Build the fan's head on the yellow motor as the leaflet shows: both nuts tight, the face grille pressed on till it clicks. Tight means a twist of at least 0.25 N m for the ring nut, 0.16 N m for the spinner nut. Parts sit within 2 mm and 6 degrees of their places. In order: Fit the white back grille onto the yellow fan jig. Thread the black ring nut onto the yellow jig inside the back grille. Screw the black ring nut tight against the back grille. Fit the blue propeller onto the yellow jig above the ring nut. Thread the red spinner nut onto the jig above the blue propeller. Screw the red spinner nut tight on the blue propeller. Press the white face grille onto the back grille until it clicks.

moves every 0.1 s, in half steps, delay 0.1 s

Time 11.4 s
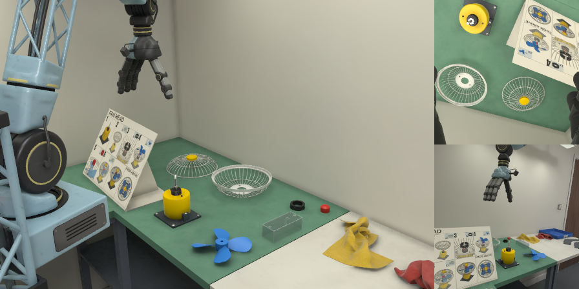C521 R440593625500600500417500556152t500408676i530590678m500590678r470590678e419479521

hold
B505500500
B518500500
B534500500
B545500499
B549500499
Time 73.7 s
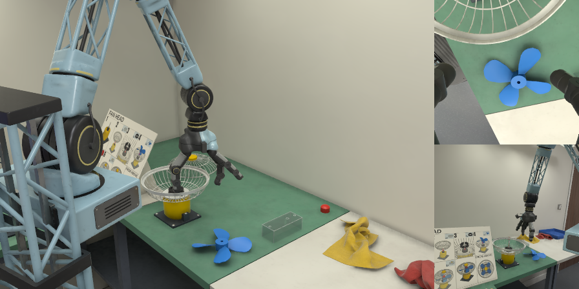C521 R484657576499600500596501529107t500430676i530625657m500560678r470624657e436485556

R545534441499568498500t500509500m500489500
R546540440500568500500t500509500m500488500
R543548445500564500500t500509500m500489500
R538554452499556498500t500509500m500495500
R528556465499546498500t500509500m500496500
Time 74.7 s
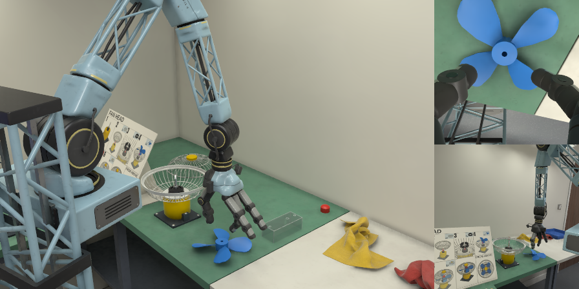C521 R501679555499600499580501440060t500454676i530625657m500538678r470624657e465501562

Rt500501500i500501499m500505501
Rt500499501m500512503
R500502500499500498500m500505501
R498522504495500491500
R495542509490500485500
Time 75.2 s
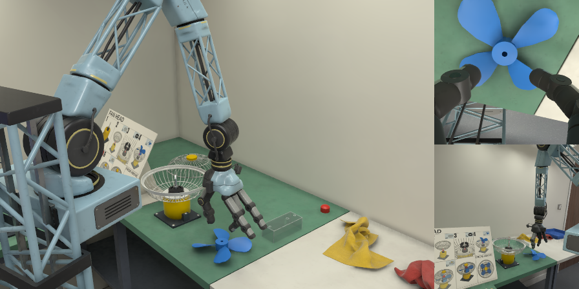C521 R501679555499600499580500440056t500458676i530625657m500537678r470624658e465500562

R495548507490500488500e528534522
R497546503495500494500e552530497
R499544498497500497500e576526467
R500538497497500497500e582524452
R500532500e572524452
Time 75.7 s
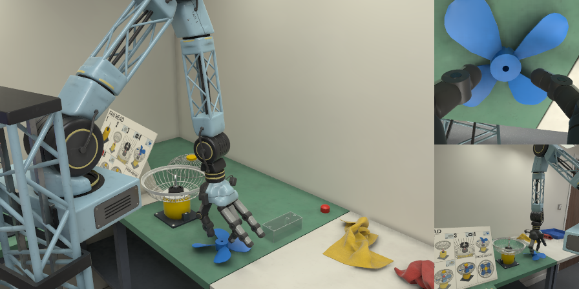C521 R500691556508599493580489441056t500459676i530625657m500538678r470624658e475508564

R500522503502502499500e549518466
R501510502e523508481
R501500502503500500500e508500491
Re502498496
hold
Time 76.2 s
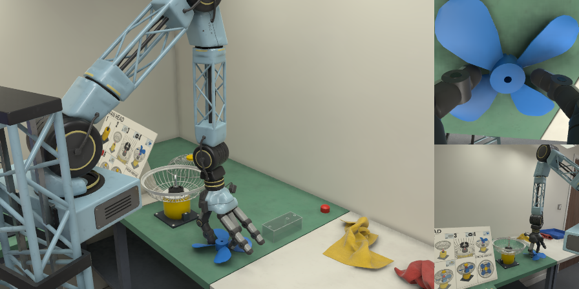C521 R500696556509599493579488440056t500459676i530625657m500538678r470624658e486512557

Rm500499500r500501499
Rt500504500m500496500
R502500499t500505500m500495500
R503500500500498500500t500505500m500495500
Rt500505500m500495500
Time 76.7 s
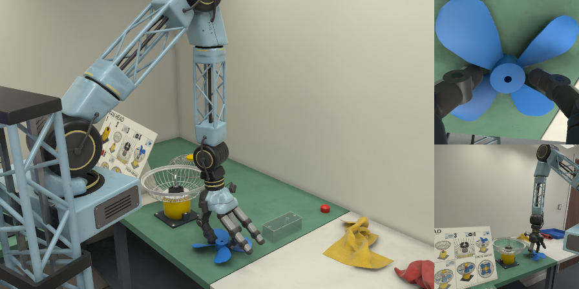C521 R500696556509599493579489440050t500461676i530625657m500535678r470623658e486512557

R500500500t500505500m500495500
Rt500505500m500495500
Rt500505500m500495500
R500500500500498500500t500505500m500495500
Rt500502499m500496499r500501499
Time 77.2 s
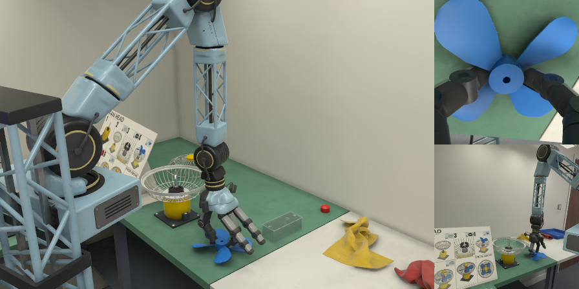C521 R500696556509599493580489441037t500468676i530625657m500528678r470623658e486512557

Rt500507498i500495505m500488496r500498501
Rt500512496i500493506m500481493r500495505
Rt500513496i500493506m500480493r500492506
Rt500514496i500492506m500480494r500493506
R500488500i500492506r500492506
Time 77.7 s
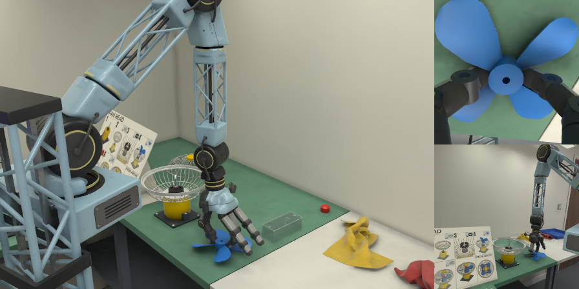C521 R500696556509599493580489442034t500469676i530619662m500526677r470616664e486512556

R500472500i500492506r500492505
R498458501500498500500i500492505m500480493r500493504
R497448503500492500500i500492505r500495503
R497442503500486500500i500493504r500494503
R497440503499482498500i500493504r500494503e409462524
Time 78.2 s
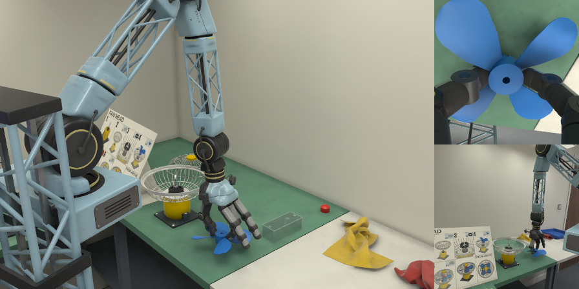C521 R500688557509599494582489444033t500469676i530606671m500526678r470605671e473505562

R497434505497480500500e414458508
R492420509498472501500i500496502r500495502e408446484
R487404513498464501500e403434460
R481398521499458498500i500498501r500495502e407432441
R480402529499456498500e410438436
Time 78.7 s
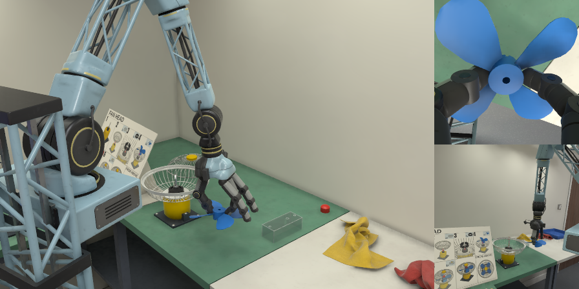C521 R498667559510599496593489465033t500469676i530599675m500526678r470597675e449491559

R474408538498454501500e413448439
R465414549498452501500
R453424563500448500500
R443438576500446500500
R436458587498444501500
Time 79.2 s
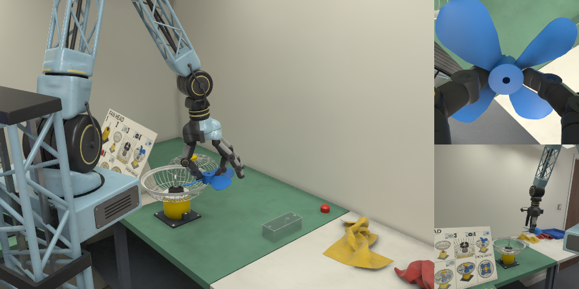C521 R489643570512599501599488509033t500469676i530598675m500526678r470594676e427477541

R433480595498446501500
R431502596500448500500
R430522595501450502500
R435540585501456502500
R448550573501464502500
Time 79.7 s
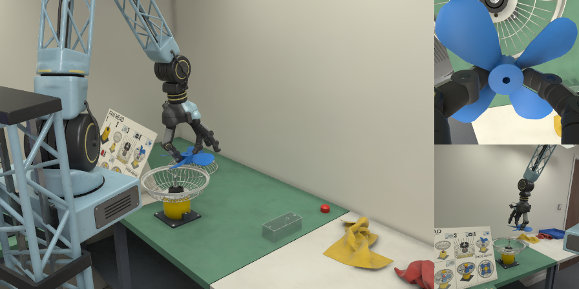C521 R471639595510599505582489555033t500469676i530598675m500526678r470594676e420476541

R460552553503474503500
R475548533503482503500
R487538516501488502500
hold
R498504501503500500500
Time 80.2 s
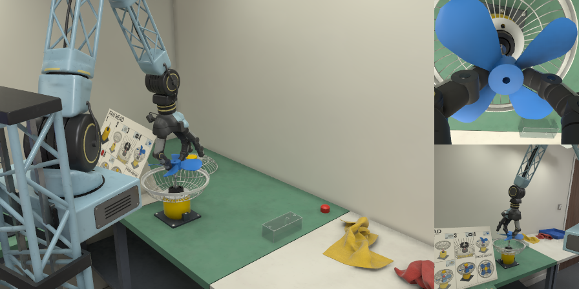C521 R462651608508599507567489573033t500469676i530598675m500526678r470594676e423483555

hold
hold
R502502499501500502500
R502506499503500503500
R502510499501500504500
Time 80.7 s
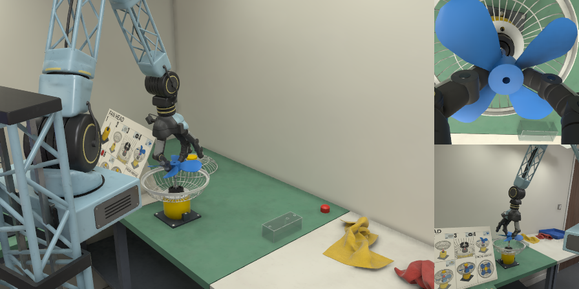C521 R461652608508599509567489573033t500469676i530598675m500526678r470594676e424483555

R502512499
R500512500501500502500
R500510500
R502510499
R500512500
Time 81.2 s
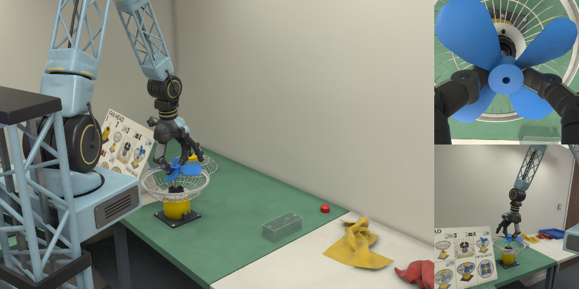C521 R462655608505599510567489573033t500469676i530598675m500526678r470594676e428484557

R500512500
R500510500
R500510500
R500512500
R500512500
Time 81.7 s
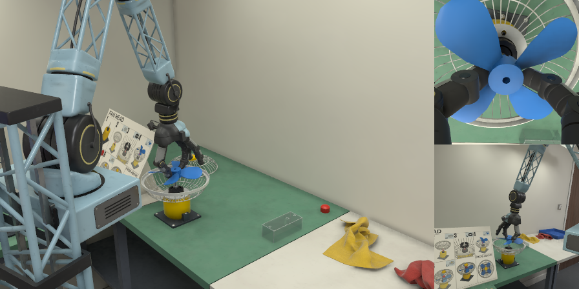C521 R462658608505599510567489573033t500469676i530598675m500526678r470594676e429486559

R500510500
R500510500
R500510500
R500510500
R500512500
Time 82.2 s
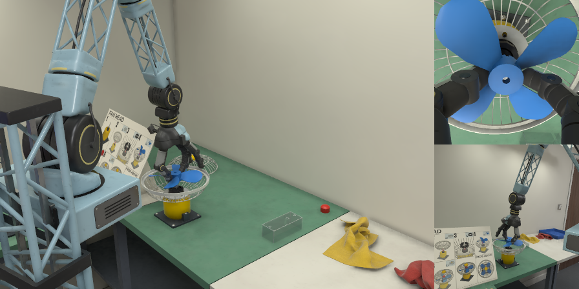C521 R462661608505599510567489573033t500469676i530598675m500526678r470594676e431488562

R500512500
R502510499
R502510499
R500512500
R500512500
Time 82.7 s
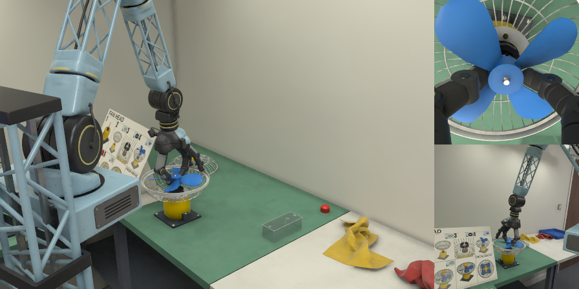C521 R462665608505599510567489573033t500469676i530598675m500526678r470594676e433489564

R500510500
R500508500
hold
hold
R500500500
hold
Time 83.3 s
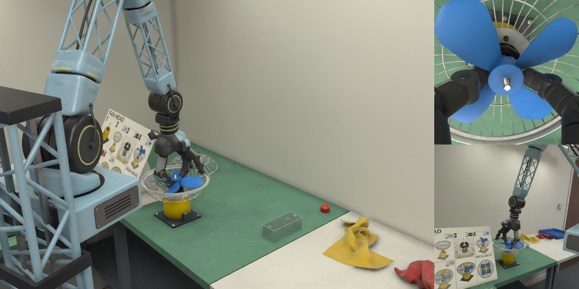C521 R462666608505599510567489573033t500469676i530598675m500526678r470594676e434491565

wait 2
R500502500t500512496i500499500m500483494
R500504500t500506499m500492498
Rt500499500i500500501m500500501
R500504500i500500501m500501500
Rt500499500i500499500
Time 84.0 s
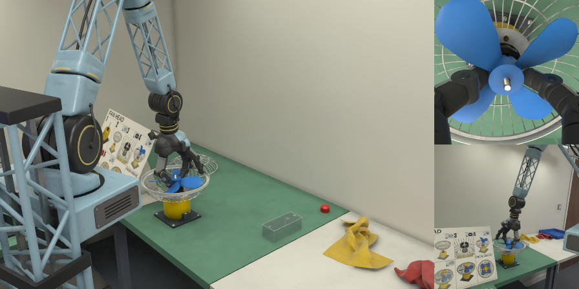C521 R462666608505599510567489573035t500469676i530599675m500527678r470594676e434491565

Rt500499500i500498500m500500499
Rt500498500i500499500m500501500
Rt500494500i500504498m500506500r500506497
Rt500491500i500512493m500509500r500518491
Rt500496500i500517489m500503500r500520489
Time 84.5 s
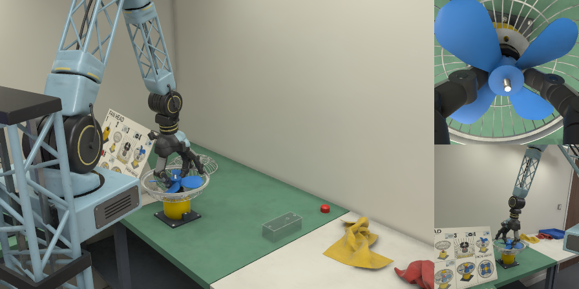C521 R461667608505599510567489573041t500466676i530601674m500530678r470595676e434491565

R504476502t500498500i500516489m500502500r500512493
R508446504500498500500t500501500i500514489r500523484
R532432502500492500500r500522483
R567436503497484500500r500513490
R596460505497476500500e534494478
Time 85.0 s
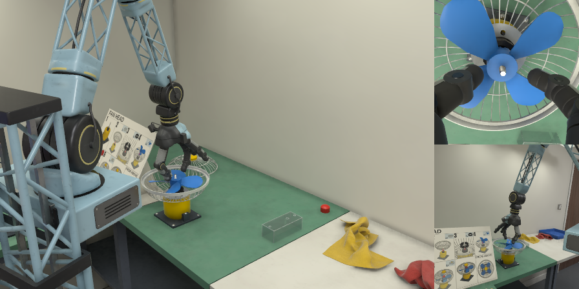C521 R464658608505599510565489575050t500462676i530622659m500535678r470620661e432486559

R609484505498472501500e547510501
R613498504498470501500i500501499
R616504504497466500500
R621506503497462500500
R623510506497460500500
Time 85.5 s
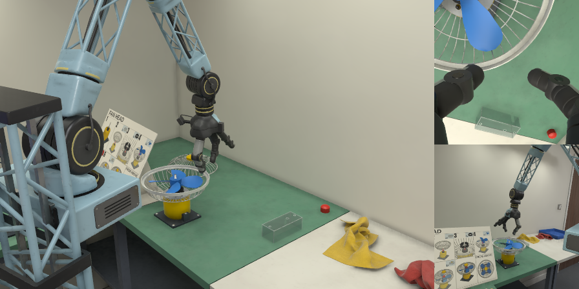C521 R492653609502600508543491590050t500462676i530624657m500535678r470625657e446488557

R627514505497458500500
R629518504497454500500
R627518505497454500500
R626520507499454498500
R626524507499454498500
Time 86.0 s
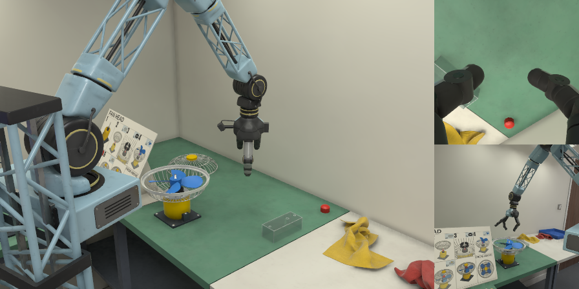C521 R527657611498600505503495600050t500462676i530624657m500535678r470625657e471500557

R626526504497454497500e579566503
R625530505497454497500e575572504
R623532506499456496500e577578500
R622538505499460496500e576584498
R621542503499462496500e574592500
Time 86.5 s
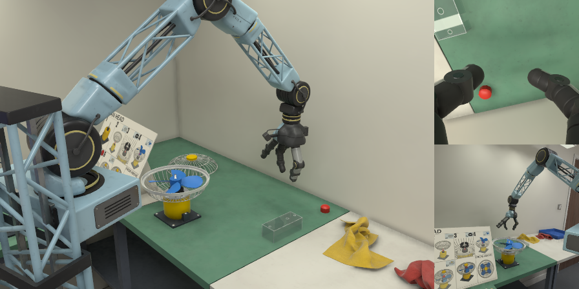C521 R561664612498600501460498592050t500462676i530624657m500535678r470625657e493520557

R612548505500464497500e568596499
R597554506500470497500e558596499
R577556503499478496500
R547554504500484497500
R522542505502490496500
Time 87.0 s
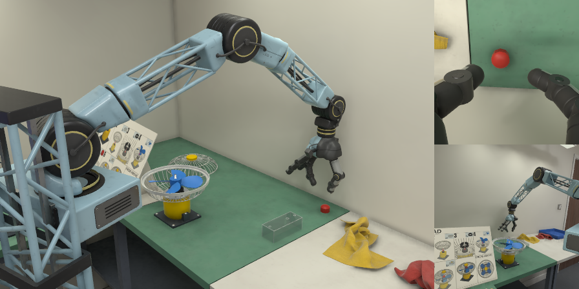C521 R589677613498600499434499575050t500462676i530624657m500535678r470625657e511546557

R507520502
hold
hold
R498502501500500500500
hold
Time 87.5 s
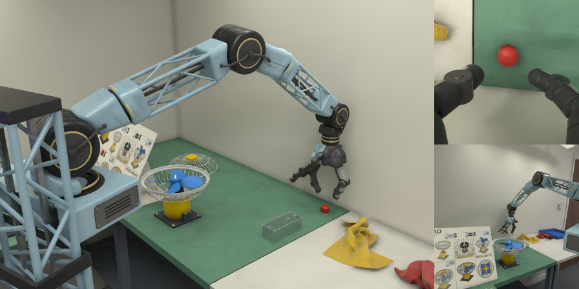C521 R592683614500600500431500572050t500462676i530624657m500535678r470625657e513551557

hold
R498518501
R498540504
R500556503
R501556502
